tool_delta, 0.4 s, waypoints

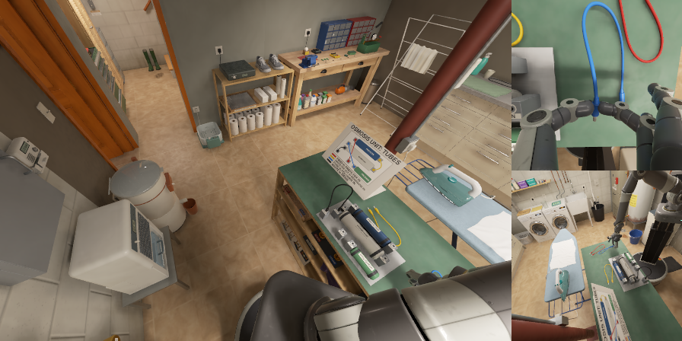R 683 918 113, 19 98 6, 38 -2 -92, 5, tips 0 -17 157, 30 96 176, 0 12 159, -30 97 176. Base. Camera 997, 0 76 65, 100 0 0

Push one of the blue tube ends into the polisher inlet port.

R516499475500535506495t500514492i500499500m500477485r500499500 B500500500
